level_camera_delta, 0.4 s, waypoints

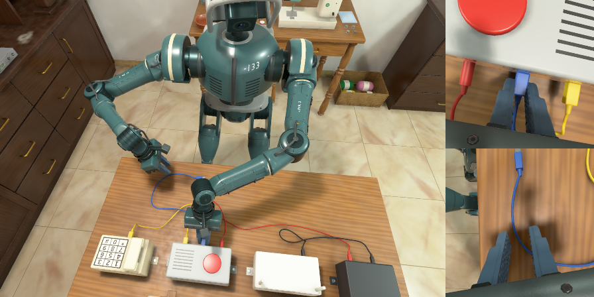R -228 805 453, 36 93 3, 9 0 -100, 24. L -81 842 199, -5 90 -43, -99 0 12, 14. Base. Camera 888, -2 83 56, 100 2 0

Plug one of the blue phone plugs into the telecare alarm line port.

R500500501500500500500 L500499501499500500515 B500500500
